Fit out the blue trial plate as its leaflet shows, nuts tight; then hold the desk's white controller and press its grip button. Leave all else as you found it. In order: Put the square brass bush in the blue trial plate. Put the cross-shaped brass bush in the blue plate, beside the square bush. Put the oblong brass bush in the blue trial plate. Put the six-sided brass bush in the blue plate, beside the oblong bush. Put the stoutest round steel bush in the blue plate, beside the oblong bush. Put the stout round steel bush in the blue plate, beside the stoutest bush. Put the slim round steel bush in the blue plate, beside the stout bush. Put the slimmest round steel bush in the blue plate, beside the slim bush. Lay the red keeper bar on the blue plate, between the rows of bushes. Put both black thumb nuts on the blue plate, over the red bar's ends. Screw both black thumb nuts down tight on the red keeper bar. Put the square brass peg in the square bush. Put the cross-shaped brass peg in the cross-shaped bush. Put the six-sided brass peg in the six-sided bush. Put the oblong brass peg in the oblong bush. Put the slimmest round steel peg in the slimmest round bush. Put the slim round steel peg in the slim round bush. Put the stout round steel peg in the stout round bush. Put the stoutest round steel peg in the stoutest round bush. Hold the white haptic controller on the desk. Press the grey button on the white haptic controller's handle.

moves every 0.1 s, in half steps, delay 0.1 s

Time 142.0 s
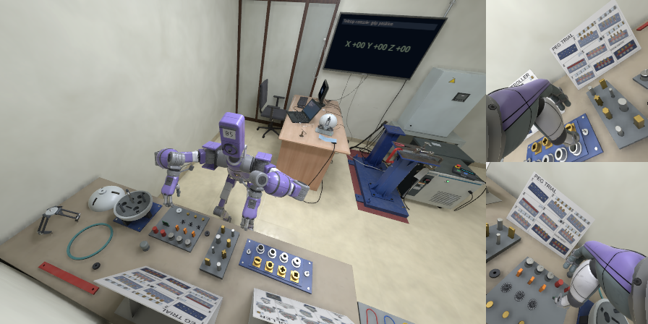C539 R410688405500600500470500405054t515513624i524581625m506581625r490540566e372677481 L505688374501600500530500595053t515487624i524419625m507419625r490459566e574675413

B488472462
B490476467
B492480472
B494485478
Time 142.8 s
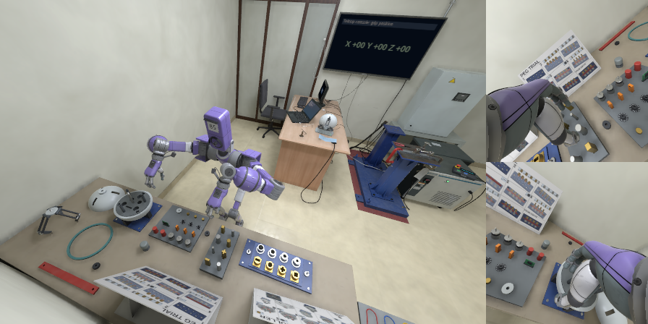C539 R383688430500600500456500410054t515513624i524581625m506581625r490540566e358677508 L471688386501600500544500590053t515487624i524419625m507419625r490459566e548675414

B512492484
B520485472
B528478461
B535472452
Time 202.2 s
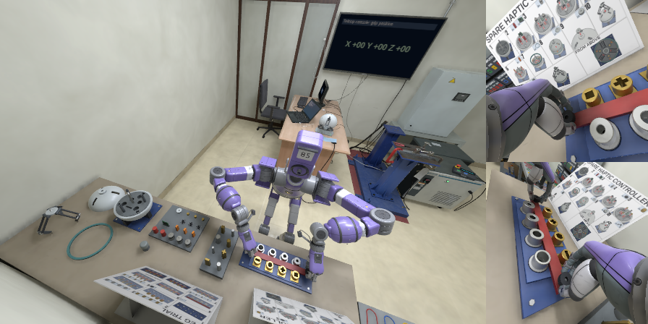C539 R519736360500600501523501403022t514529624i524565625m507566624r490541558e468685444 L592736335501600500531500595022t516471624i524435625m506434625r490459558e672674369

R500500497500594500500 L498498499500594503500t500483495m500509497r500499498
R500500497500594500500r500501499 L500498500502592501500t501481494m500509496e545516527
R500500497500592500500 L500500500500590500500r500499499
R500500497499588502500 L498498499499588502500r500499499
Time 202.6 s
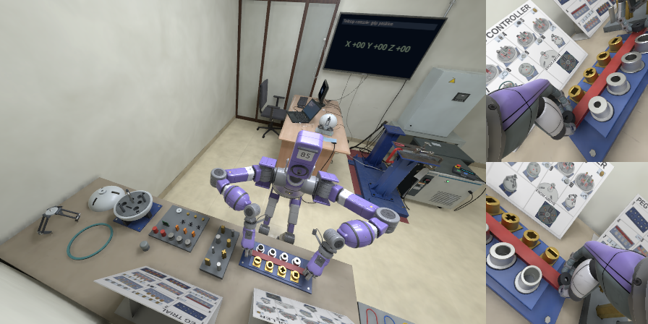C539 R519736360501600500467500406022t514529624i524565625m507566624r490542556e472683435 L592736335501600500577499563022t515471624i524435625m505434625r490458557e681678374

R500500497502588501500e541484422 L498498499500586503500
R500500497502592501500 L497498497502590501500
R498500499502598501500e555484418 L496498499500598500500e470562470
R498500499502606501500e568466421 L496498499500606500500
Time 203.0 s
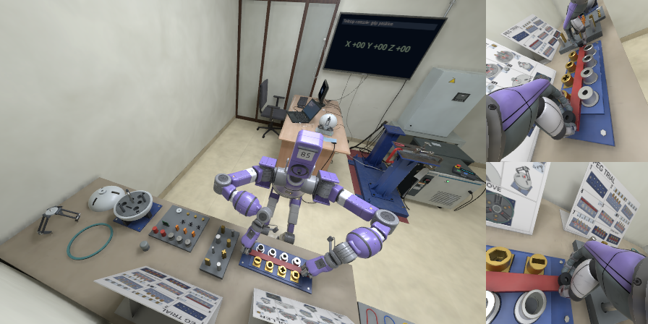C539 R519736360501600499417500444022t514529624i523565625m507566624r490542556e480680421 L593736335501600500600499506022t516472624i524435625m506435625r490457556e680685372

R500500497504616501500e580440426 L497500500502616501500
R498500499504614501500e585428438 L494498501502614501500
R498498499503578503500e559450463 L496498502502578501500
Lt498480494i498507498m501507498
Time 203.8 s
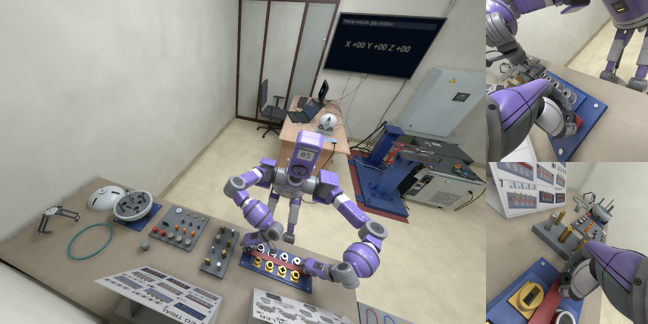C539 R519736360500600500401500515022t514529624i523565625m506566624r490543555e495668408 L593736335500600500577500437022t517472624i524435625m507435625r490457556e665690363

R498500499500494500500t499500500i500501500m500501500r500499501 L496498502501494498500t500501500i500499500m500499500
R498500499501458498500t499499500i500501500 L496500502501458498500i500498500
R497500500503416500500t500499500i500502500m500502500e463486542 L499500502500416497500t500501500i500498500m500498500
R499500502502394501500t500499500i500503500m500503500 L500500503500392500500t499500500i500497500m500497500
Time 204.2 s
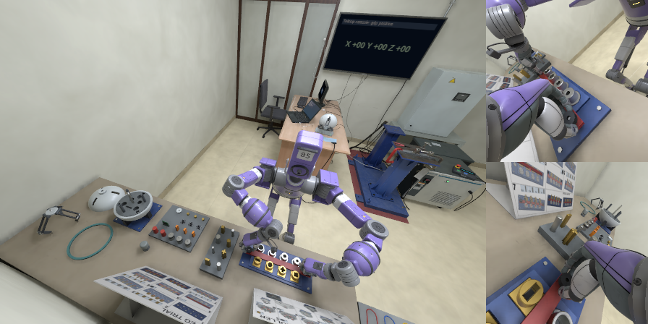C539 R519736359501600500401500486027t514526625i524567625m506567624r490542556e491667412 L592736335501600500592499461027t517475624i524433625m506434625r490457556e671690366

R499500504502392501500t499498499i500504500m500504500e434510570 L499500504500392500500t501502500i500496500m500496500
R499500502500398500500t499498499m500502500 L499500504502398501500i500498500
R499500502500402500500i500501500 L499502502502404501500t501502499e535474527
R499500502500406500500 L500502503499406502500m500499500r500501502
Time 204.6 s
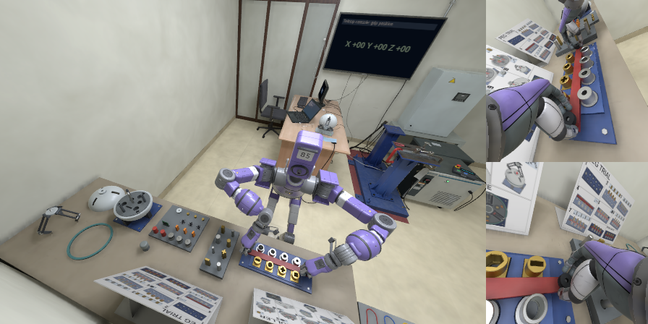C539 R519736359500600500435500424032t514524624i524570625m506570624r490542556e479670427 L592736335500600500595499532032t517477624i524430625m507430625r490457556e682686373

R499500502500406500500t500499500r500499503 L500500503500408500500t499501500i500499501m500499500r500501505
R497500500500406500500t501499500i500501500r500499505 L499500502500406500500t498500501r500501505
R497500500500406500500t501499501m500501501r500499505 L498500499500406500500r500501506
R497502500501408498500r500499506e480516546 L498500499500406500500i500499500r500501505
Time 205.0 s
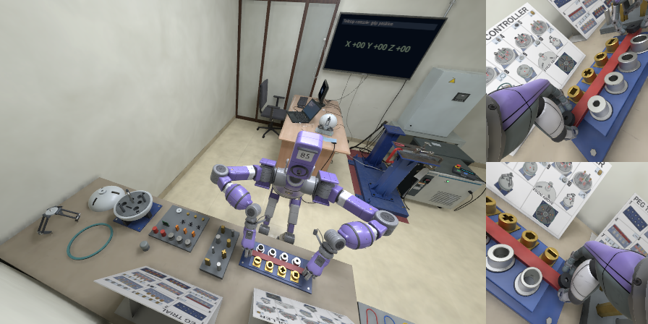C539 R519736360499600500495500400033t514522624i524571625m506570625r490541561e471676441 L592736336500600501556500583034t516478625i524429626m507429625r490459561e680683372

R497502500501410498500r500499505 L500500497500410500500t499500500r500501504
R497500497500414500500 L500500497498412499500r500501503
R498500496500414500500e494538495 L500502500500412497500
R500500497501410498500r500500501 L500500500501408498500r500500501
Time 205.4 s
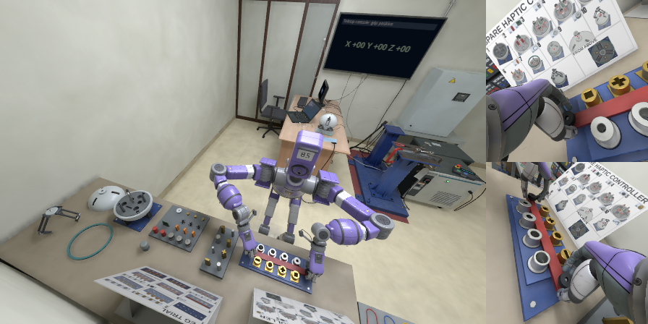C539 R519736360499600500554501416034t514522625i524571625m506571625r490540565e469680443 L592736335499600500496500600034t515478625i524429625m507429625r490460566e667680365

R499502502501402498500e506560458 L500502500501402498500e409484466
R500500500498392499500t501504500i500498500m500496500 L499502502501392498500t500495500i500503500m500503500e397462477
R499502502501384498500t501510500i500492500m500491500 L499500502503384497500t500490500i500509500m500509500e396460484
R501498498500392500500t501503499i500499500m500499499 L500500500503392497500t500497500i500501500m500501500
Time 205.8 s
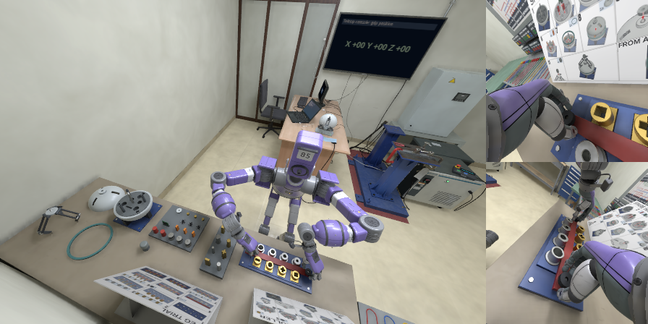C539 R519736360500600500596500473028t515526625i524569625m506568626r490540566e472689433 L592736335499600500431499572028t515474625i524432625m507431626r490460566e649675360

R503500500500430500500t501507498i500497499m500497498r500500499 L502502501503430497500t501492498i499503499m500504498r500500498
R501500498500484500500t500514496i499496499m500495498r500500497 L500500503501484498500t502486495i499505498m499507496r500500497
R499500502502546501500t501522494i499491498m500491497 L500500503500546500500t502481493i499509497m499510496
R500500500502590501500t500517495i499494498m500494498r500500497e465486570 L500500503500590500500t501483494r500500497e562484513
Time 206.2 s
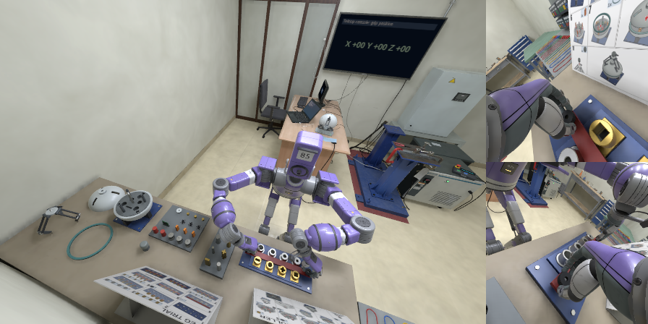C539 R519736360500600500600500491023t516529624i524566625m507566625r490540564e474690428 L592736335499600500419500559022t516470624i524434625m506432625r490460564e645676360

R502500501500610500500t501513496i499495499r500500497 L502498501500608500500t500482494i499510498m500511497r500500497
R502498501500610500500t502516495i499494498m499493497 L502498501500610500500i499509498
R500498500500604500500t502519494i499493498m499492497r500500497 L500498500500604500500r500500497e595504529
R501498498498594499500r500500497 L500498500500596500500
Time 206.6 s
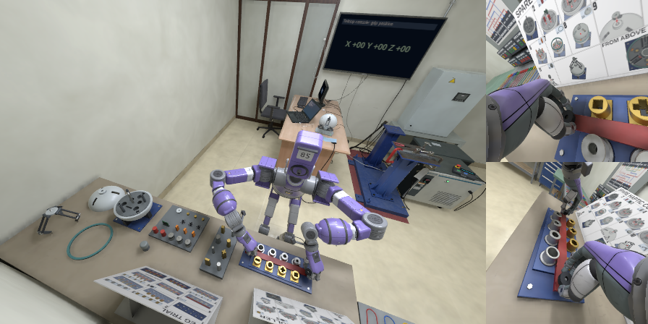C539 R519736360499600501566501425022t515529624i524566625m506566624r490540561e469686442 L592736335500600500481500598022t516470624i524435625m506433625r490460560e662675364

R501500498498592499500t503520494i499491498m500491497 L500498500500592500500r500499497
R501500498500594500500r500501497 L500498500502594501500
R501498498500594500500 L500498500502594501500e566516536
R501498498500594500500 L498498499500592503500r500499498
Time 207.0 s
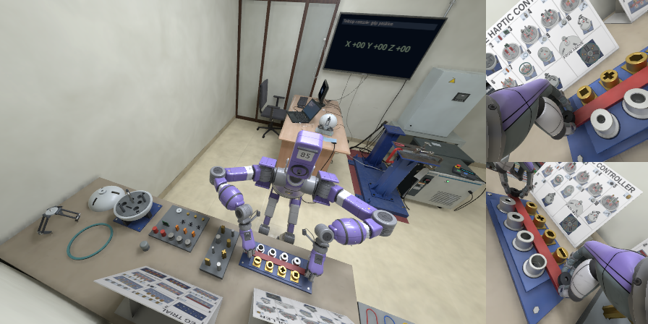C539 R519736360500600500508500400022t515529624i524565625m506565624r490541557e469684443 L592736336501600501545499589022t515471624i524435625m506433625r490459558e677678371

R500498497500594500500i499492498r500501499 L498498499499592502500
R500500497500592500500 L498498499499592502500
R500500497502592501500e538482423 L498498499500592500500t500480494m500509497r499499499e509512505
R500498497502590501500 L497498497502588501500
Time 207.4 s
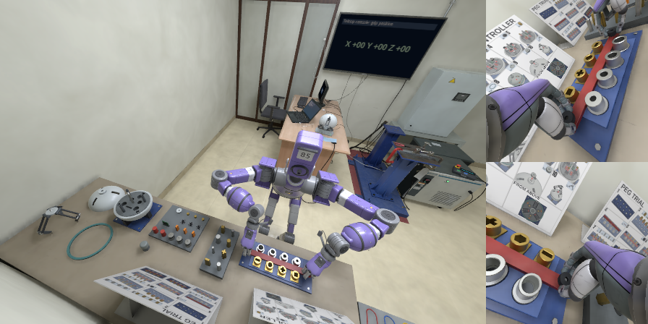C539 R519736360501600500446500416022t514528624i524565625m506565624r490542556e474681430 L592736336501600500590499544022t515471624i524436625m506434625r490458556e682682374

R500498497502594501500t505521493r500501500 L497498497502592501500
R500500497502604501500e566476417 L497498497500604500500e457558464
R500500497503614503500e580444419 L497498497500614500500
R500500497503618503500e587430429 L497500500502618501500
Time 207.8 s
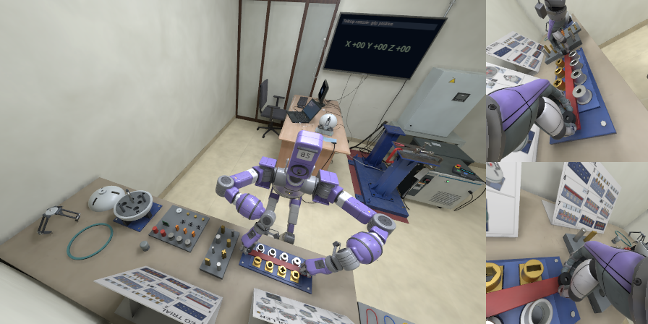C539 R519736360501600500405501470022t515529624i524565625m506565624r490543556e486676415 L593736335501600499597499477022t516472624i524436625m506434625r489457555e675690368

R498498499502600501500e571450449 L494498501502600501500
R498498499502554501500 L494498501503554500500
L494498501501518498500
hold
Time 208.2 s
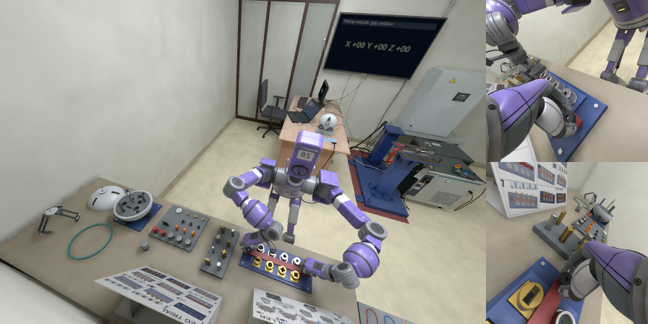C539 R519736360500600499401500514022t515529624i524565625m506565624r490543556e495669408 L593736335499600500577500437022t517472624i524436625m506434625r489457555e665691363

Rt506521494i498492498 Lt497479493
Rt503512497i499496499m500495498 Lt498488497i499504499m500504498
Rt500501500i500499500m500499500 L496498502501498498500t500499500i500501500m500501500
R498498499503480500500t499499500i501501500m500501500 L496498502501478498500t500501500i500499500m500499500
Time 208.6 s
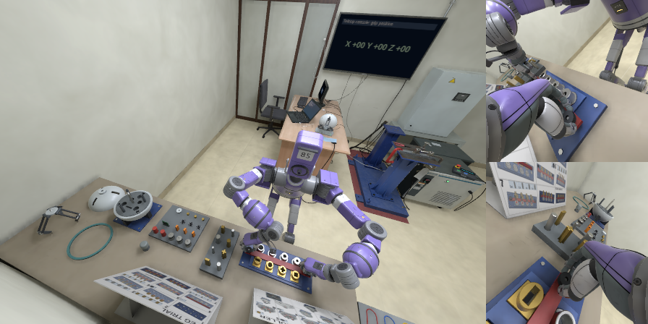C539 R519736360500600499401500514023t515528624i524566625m506566624r490543556e495669408 L593736335500600500578500437023t517473625i524435625m506434625r489457555e665691363

R498500499503436500500t500499500i500502500m500502500e472488531 L496500502501436498500t500501500i500498500m500498500
R498500499500402500500t500499500i500503500m500503500 L499502502500402500500t500501500i500497500m500497500
R499500502500390500500t500498500i500503500m500503500e441492568 L500500503500390500500t500501500i500497500m500497500
R499500504500394500500t499498499e433516574 L499498504500394500500t501503499i500497500m500497500
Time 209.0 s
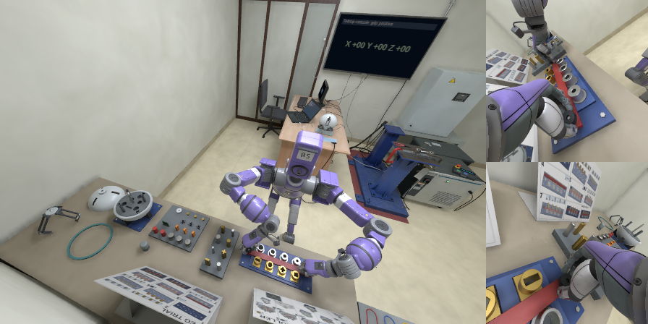C539 R519736359500600500409500458029t515525625i524569625m506569625r490543556e487668417 L592736335501600500599499489029t517476625i524433625m506432625r489457555e677690369

R499500502502398501500t499498499 L497500503500400500500
R499500502500404500500t499498499i500501500r500499502 L499500502499406502500t500502500m500498500r500500501
R499502502500406500500t500498500m500501500r500499505 L500502500502406501500t499501500i500499500r500501505
R499500502500406500500i500501500r500497507 L499500502502406501500t498500500i499499500r500501506
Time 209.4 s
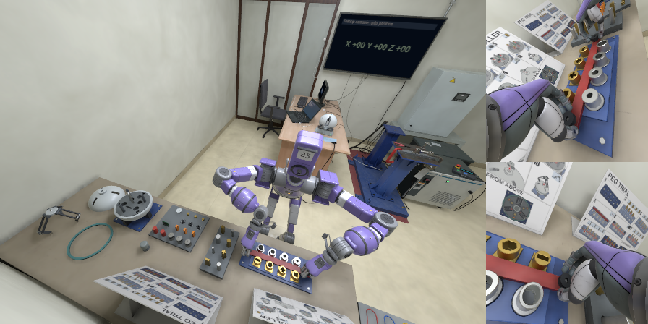C539 R519736360500600500457500410033t515523624i524570625m506570625r490542558e475673433 L592736335501600500584499555034t517478624i524430625m506429625r489457557e683686374

R497500500500406500500r500498506 L499500502500404500500i499499500e476498482
R496500499501410498500i500501500r500499505 L500500500497408500500r501501505
R497502500501412498500 L500500497498410499500i500499500r501501504
R498502499501414498500r500500502 L498500499500412500500r501501504
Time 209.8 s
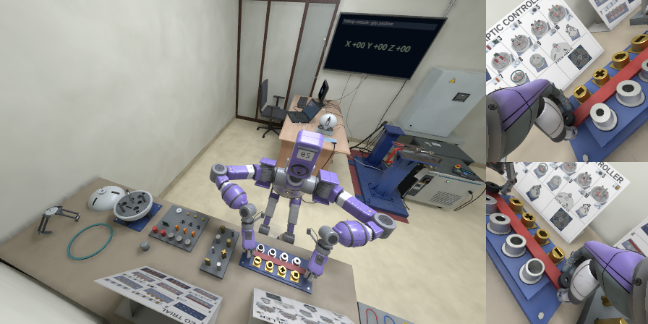C539 R519736360499600501520501402034t515522624i524571625m506571625r490540565e470678443 L592736335500600500533500594034t515478624i523429625m506429625r490459564e676686369

R497500497498414499500 L500500500501412498500e423484462
R497498497498412499500e497544487 L500502500501412498500e422478466
R498500499501404498500e503560468 L500502500501404498500
R499502502501394498500 L499502502501394498500m500501500e399468471
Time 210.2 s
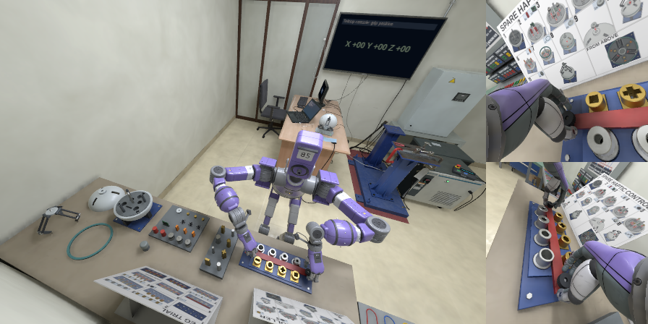C539 R519736360499600500574501433034t515522624i524571625m506571625r490540566e469686441 L592736335498600500471500596034t515478624i524429625m506429625r490459566e661682362

R500502500501388498500t500506500i500494500m500494500 L499502502503388497500t500494500i500506500m500507500e392444483
R501500498500386500500t500511500i500489500m500490500 L502498501501386496500t500489500i500511500m500511500e398448491
R503498500500414500500t500508500i500492500m500493500 L502496501501412496500t500497500i500501500m500501500
R501500498500460500500t501503499i499500499m500500499 Lt500494498i499500499m500503497r500500498
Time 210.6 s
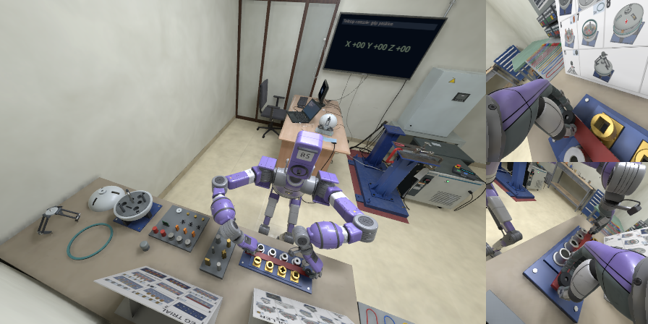C539 R519736359501600499600499500024t515526625i525565626m506565626r490540566e475690426 L592736335500600499414500551024t515473625i524434626m507433627r490459566e643674360

R499500502502522501500t501512496i498497498m500498498r500500497 L500500503501522498500t502486495i499503498m499506496r500500497
R499500502502576501500t501520493i498493497m500494496 L500500503500576500500t502484495i499507498m499508496
R499500502502606501500t501518495r500500497 L502498501500604500500t501483495i499510498m499510497r500500497e577488517
R502498501500612500500t502518495i499490497m499491497r500500497 L502498501500610500500m500510497r500500497
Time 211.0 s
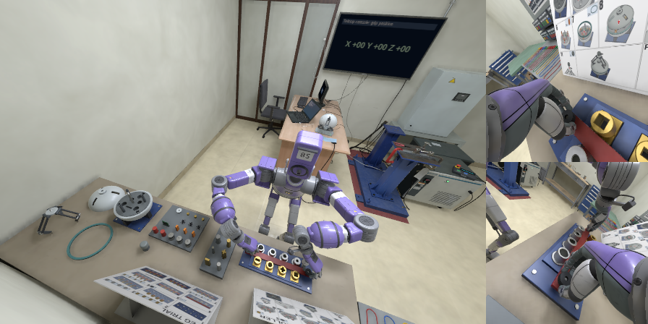C539 R519736360499600501588501452022t514529623i524566625m507566624r490540563e471690435 L592736335500600500449500586022t517470623i524434625m505433625r490459562e651674361

R503498500498604499500r500500497e479472563 L500498500500604500500
R501498498498598499500 L500500500500598500500t499483495m500510497r500500497
R501498498498594499500r500500497 L500500500500594500500m500510497e586510535
R500500500500592500500 L500500500502592501500r500499497
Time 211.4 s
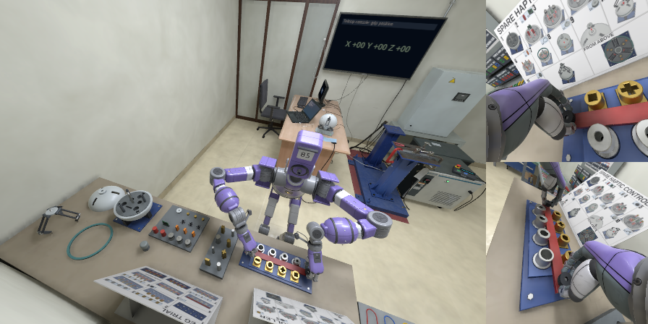C539 R519736360500600501545501411022t514528624i524565625m506565624r490540560e468685444 L592736335500600500508500600022t516471624i523435625m506433625r490459559e669675367

R500500500500592500500 L500498500502592501500
R501498498499594502500r500501498 L500500500502592501500
R501498498497592500500 L500500500500592500500r499499499
R500498497500592500500 L498500499500592500500e527510517
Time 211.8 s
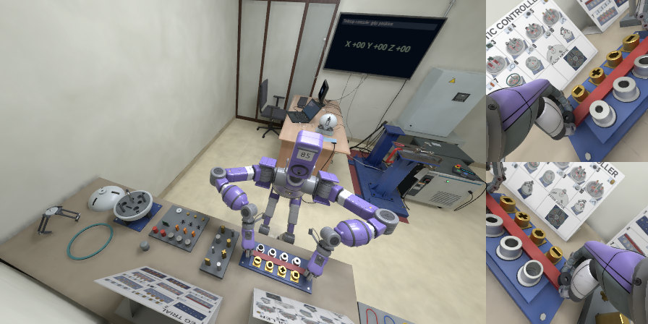C539 R519736360500600500481500402022t514528624i524565625m506565624r490541557e470683438 L592736336501600501567499574022t515471624i523435625m506434625r490458557e681680373

R500498497500590500500t503519494i499492498r500501499 L498500499499588502500
R500498497500590500500 L498498499499588502500
R500498497500590500500 L498498499500590500500t501480494m500508497r500499499
R500500497502600501500t504519494r499501499e558484418 L497500497500600500500e464556468
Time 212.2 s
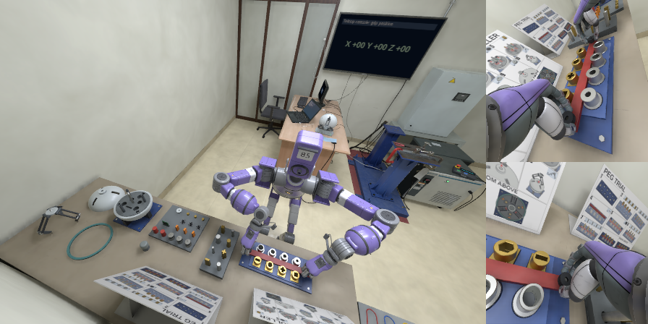C539 R519736360501600500427500432022t513528624i524565625m506565624r490542556e478681424 L592736335501600500598499521022t515472624i523436625m506434625r489457556e681683373

R501500498502608501500e572456419 L497500497500608500500
R501500498503614503500e583430428 L498500499502614501500
R498498499503612500500e585426441 L496498499500612500500
R498498499502572501500 L494498501502574501500
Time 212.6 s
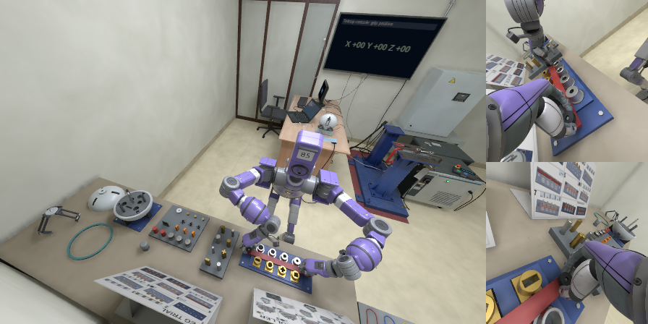C539 R519736360500600500400500502022t513529624i524565625m506565625r489543555e493670410 L593736335500600500585500448022t517472624i523435625m506435625r489457556e669691365

R498498499502530501500
Lt497480494
L496498502500502497500
hold
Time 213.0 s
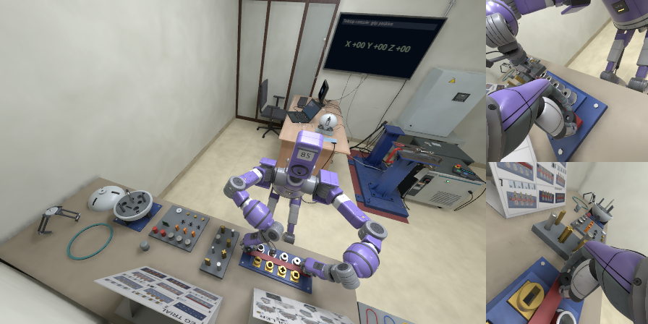C539 R519736360499600500401500515022t513529624i524565625m506565625r489543555e495669408 L593736335500600500577500437022t517472624i524435625m506435625r489457556e665691363

hold
Rt504514496i499494498m500494498 Lt497485495i499505498m500505498
R498498499501492498500t501505499i500498499m500498499 L496500502500490500500t499495499i500502500m500502500
R497498500501454498500t500499500i500501500m500501500e481486523 L496500502500452500500t500501500i500499500m500499500
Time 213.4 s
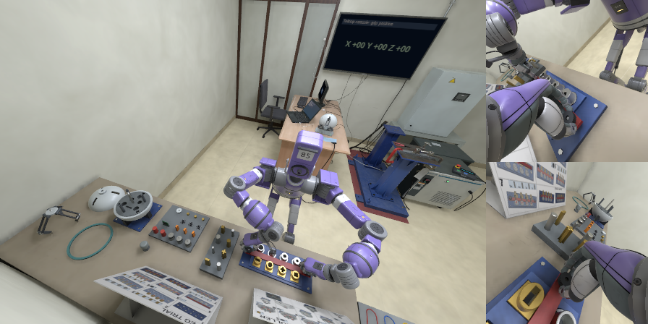C539 R519736360500600500401500513023t513528624i524565625m506566625r489543555e495669408 L592736335499600500579500439023t517473624i524435625m506435625r489457556e666691363

R497500500501412498500t500499500i500501500m500501500 L496500502500414497500t500501500i500498500
R499500502500390500500t500499500i500502500m500502500 L499500502501394498500t500501500i500498500m500497500
R500502503500390500500t499499499i500503500m500503500 L499502502500392500500t501501500i500497500m500497500
R499500502500396500500t499498499i500503500m500503500e432528576 L499500502500396500500t501502500i500497500m500496500
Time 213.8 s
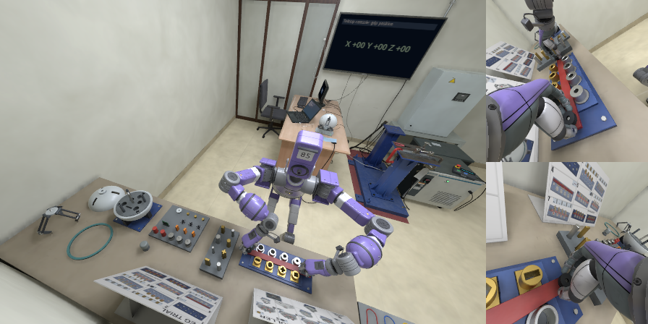C539 R519736359500600500414500448028t514525624i524567625m506568625r489543555e485668419 L592736335501600500600499500028t516476624i524433625m506432625r489457556e679689371

R499500502501404498500 L497500503499404502500
R499500502501406498500 L499500502499406502500
R499500502500406500500r500499502e456520578 L500502503500408500500i500499500m500499500r500501503
R499500502500404500500t501499501i500501500m500501500r500499505 L500500500500406500500t499500500r500503506
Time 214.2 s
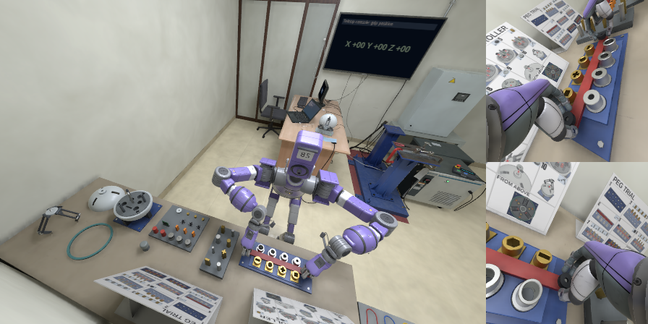C539 R519736360500600500464500407031t513523623i524569625m506570625r489543556e474673435 L592736335500600500578499562032t517477624i524431625m506430625r490457556e682686374

R497500500500406500500r501498508 L500500500500406500500i500498500r501503506
R498500499501408498500i500502501r501498507 L498498499499408502500r500502506
R498502499501410498500m501501501r501499505e488516527 L498500499500410500500t499500500i500499501r500500505e442486467
R498500499498412499500t501500500r500500503 L500500500500412500500
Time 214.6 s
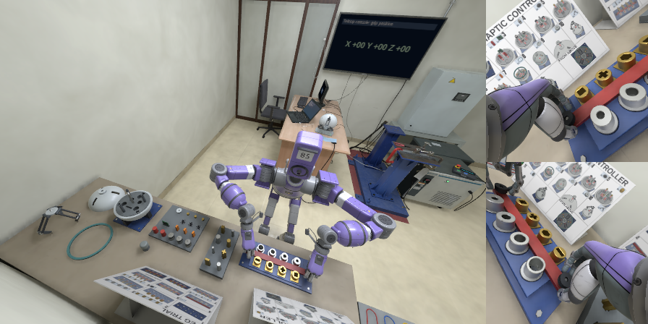C539 R519736360499600501528501404034t514522624i524571625m506571625r490540564e470677443 L592736335499600500526500596034t516477624i524429625m506429625r490460564e675684368

R497500497498412499500e494538498 L500500500500412497500r500500502e418484464
R498500499500408497500 L500502500500406497500
R498502499501400498500e507560457 L498500499503398497500e400482467
R501500498501390498500t500503501i500495500m500495500 L499502502503390497500t500496500i500505500m501503500
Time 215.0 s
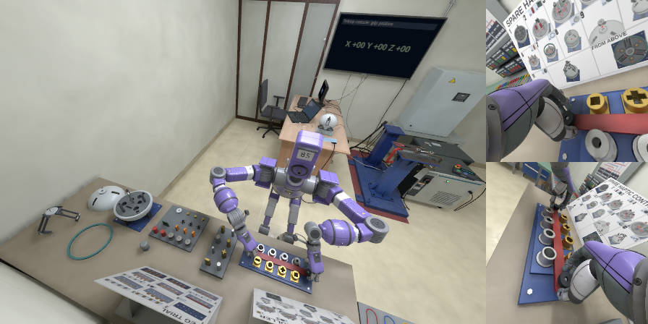C539 R519736360499600500586501449034t515522624i524571626m507571626r490541566e470686439 L592736335499600500453499588033t515477624i524429626m506429625r490460566e658682362

R500502500501386498500t500509501i500490500m500494500 L502500501503386497500t500490500i500506500m501509500
R501498498500398497500t500511500i500494499m500494499 L502502501501398498500t500490500i500507500m500510500
R503500500500438500500t500506500i499498500m500494500e527502449 L500500503501438498500t500495500i500507500m500499500e445436504
R502500501500490500500t500506498i499495499m500497499 L499500504500490497500t501495498i500504499m499503498
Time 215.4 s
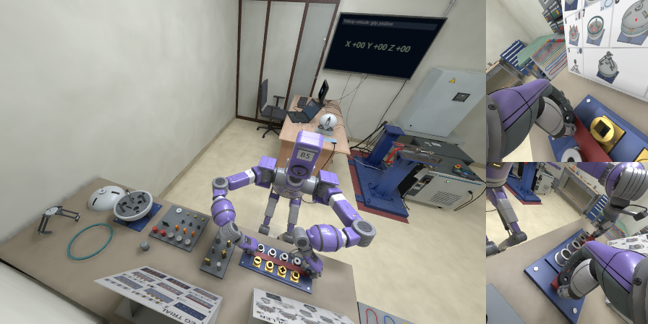C539 R519736359501600500600499503024t515527625i524566626m507566626r490541566e476691426 L592736335499600500413499550024t514472625i524434626m507433626r490460566e643678359

R499500502500552503500t500515495i498491498m500494498r500500498 L500500503501550498500t502487496i499507498m499508497r500500498
R499500502502592501500t501520493i499489497m499492496r500500497e464488572 L502502501503592500500t502481494i498510496m499512496r500500497e565490512
R499498502500608500500t502519494 L500500503501608498500t501480493i498512496m500511496
R500498500500608500500t503521494i498489497r500500497 L499498502500608500500t501479493r500500497
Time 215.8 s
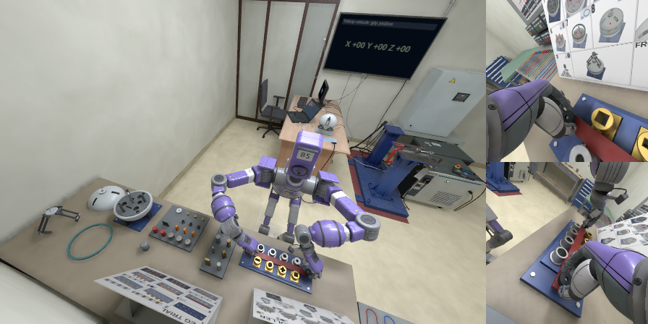C539 R519736360500600500584501446022t513528624i525565626m506565625r490541563e470689437 L592736335500600500456500590022t516471624i524435626m506434625r490460563e653673362

R500498500498602499500t504522493i498488496m500490496r500500497e485474553 L499498502500600500500r500500497e594506528
R500498500497596500500 L500498500500594500500
R500498500498592499500r500500497 L500498500500590500500r500499497
R502500501500592500500 L500498500502592501500e579520537
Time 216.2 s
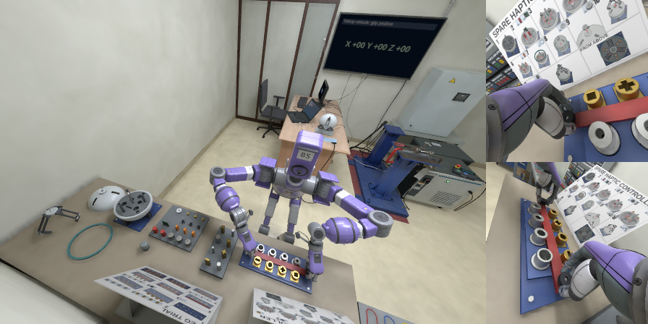C539 R519736360500600500540500408021t514528624i525565625m506565625r490541560e468684444 L592736335501600500513500599022t515471624i524435625m506434625r490460560e670675368

R501498498500594500500 L500498500502596501500
R501498498500594500500r500501498 L498500499500594503500r500499497
R501498498500592500500 L497500500500590503500e538514523
R501498498499592502500 L497498500499590502500
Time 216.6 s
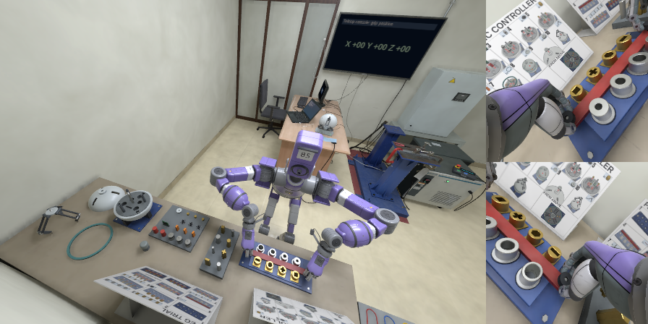C539 R519736360500600501475501403021t513528624i525564625m506564625r490541557e471682437 L592736335500600501571499570022t515471624i524436625m506434625r490458557e681679374

R501498498499590502500t505522493r500501499 L498498499500588500500
R501498498500590500500 L498498499500590500500
R500498497502592501500 L496498499500594500500e478556476
R501498498502602501500e563474417 L497498500502604501500e484546482
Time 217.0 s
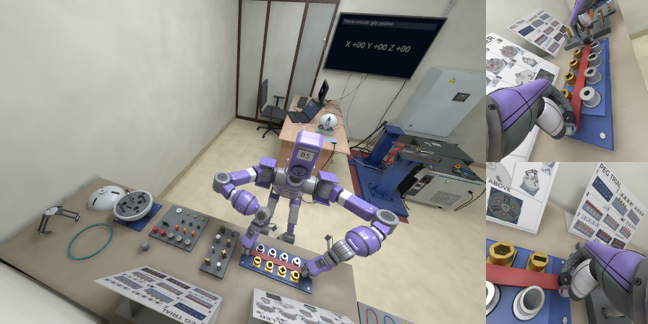C539 R519736360501600500422500437021t513528624i525564625m506564625r490542556e479680422 L592736335501600499599499514022t516472624i524436625m506435625r490458556e680685372

R501498498502610501500e577444423 L497498500502610501500e441542459
R498498499502616501500t506523493r500501499e586434431 L497498500501616498500
R500498497502600501500e573444449 L496498502503600500500
R500496497502554501500 L496498502502554501500
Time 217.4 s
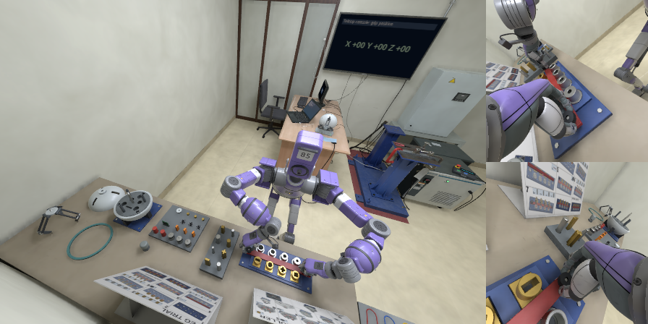C539 R519737360500600500400500507021t513528624i525564625m506564625r490543556e494670409 L593736335500600500582500443022t517472624i524436625m506435625r490458556e667691364

L496498502500518500500t499478493i498510497m500508497r500499500
hold
R498498499t507523492
Rt504513496i498494498m500495498 Lt499488497i499506499m500504499
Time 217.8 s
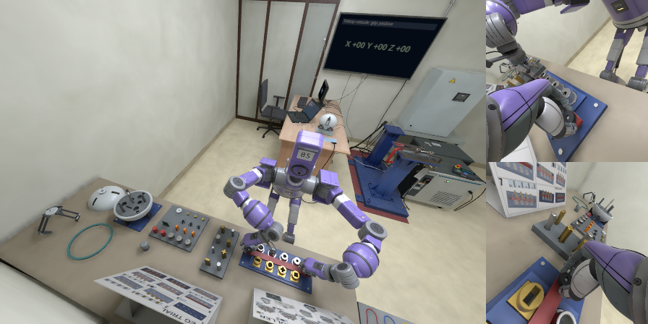C539 R519736360500600500401500515021t513528624i525564625m506565625r490543555e495669408 L592736335499600499577500437022t517472624i524436625m506435625r490457556e665691363

Rt500501500i500499500m500499500 L496498502501500498500t500499500i500501500m500501500r500501500
R498498499501478498500t500499500i500501500m500501500 L496498502501478498500t500501500i500499500m500499500
R498498499501436498500t500499500i500502500m500502500 L496500502501436498500t500501500i500498500m500498500
R500500500500402500500t500499500i500503500m500502500e451488553 L500502503501402498500t499501500i500497500m500497500e575488538
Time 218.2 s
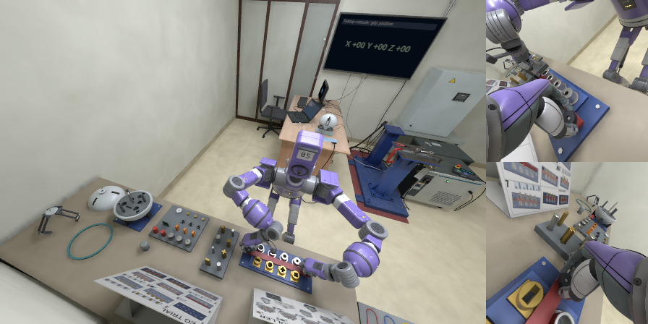C539 R519736359500600500400500496026t513525625i525565625m506566625r490543555e493668411 L592736335500600500588500452026t517476625i524434626m507434625r490458556e669691365

R502500501500390500500t500499500i500503500m500503500 L502502504500390500500t500501500i500497500m500497500
R500500503501390498500t500496500i500505500m500505500r500498503e430522575 L500498503500392500500t500503500i500495500m500496500r500501503
R499500502501400498500t501497500m500504500r500499505 L499500502502400501500t499502500r500501505
R499502502500404500500r500499506 L499500502502406501500r500501507
